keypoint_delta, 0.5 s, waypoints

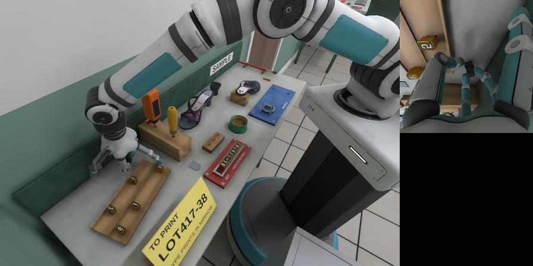R -219 539 410, -4 99 15, -25 -16 95, 29, tips 0 -20 145, 102 -33 138, 15 18 146, -14 17 146, -101 -33 138. Base. Camera 1379, 2 71 71, 100 -4 0

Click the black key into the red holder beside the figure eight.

R555445482499499505501501497t500500500i500500500m497500499r503499499l500500500 B500500500
